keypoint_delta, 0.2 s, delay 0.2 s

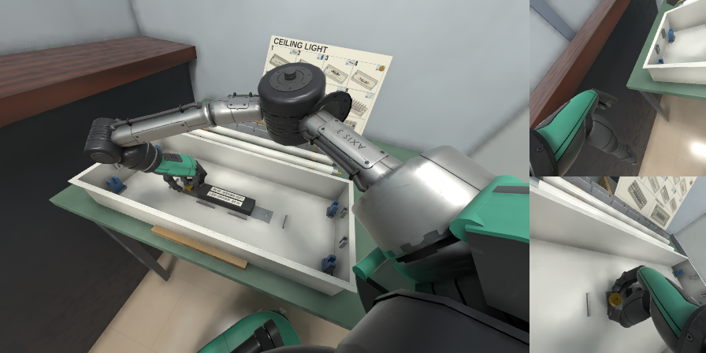R -186 403 337, 1 100 0, 81 0 59, 31, tips 15 24 124, 24 70 125, 6 71 125, -10 41 63, -21 39 58. L -443 286 93, 0 100 0, 52 0 -85, 96, tips 15 12 123, 21 -106 124, 4 -106 125, -13 -107 122, -28 -104 102. Base. Head -32 37. Camera 427, 7 72 70, 100 -10 0

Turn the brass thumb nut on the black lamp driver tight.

R500499500531500475470501524t500500500i500500500m500500500r500500503l500500501 L500500500 B500500500 E501500
